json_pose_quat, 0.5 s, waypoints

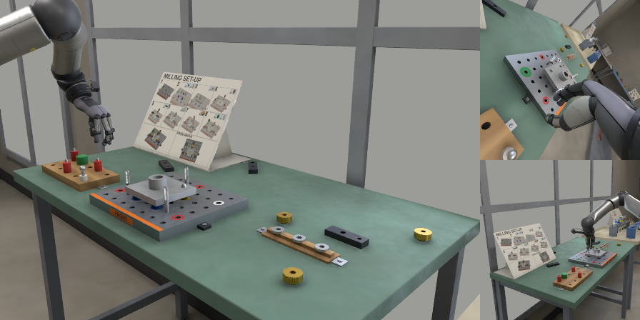R 426 -240 144, 2 -1 -100, -7 -100 1, 27, tips 12 20 104, 20 59 106, 5 59 106, -8 34 56. Base. Camera -369 -1129 421, 83 49 -28, 51 -86 0
{"arm": {"position": [0.426, -0.240, 0.144], "rotation": [0.004, 0.999, -0.037, 0.009], "gripper": 0.027, "thumb": [0.012, 0.020, 0.104], "index": [0.020, 0.059, 0.106], "middle": [0.005, 0.059, 0.106], "ring": [-0.008, 0.034, 0.056]}, "base": [0.000, 0.000, 0.000]}

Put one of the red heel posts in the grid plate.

{"arm": {"position": [0.441, -0.095, 0.135], "rotation": [0.001, 0.976, 0.217, 0.001], "thumb": [0.012, 0.019, 0.104], "index": [0.020, 0.060, 0.106], "middle": [0.005, 0.060, 0.106], "ring": [-0.008, 0.034, 0.055]}}
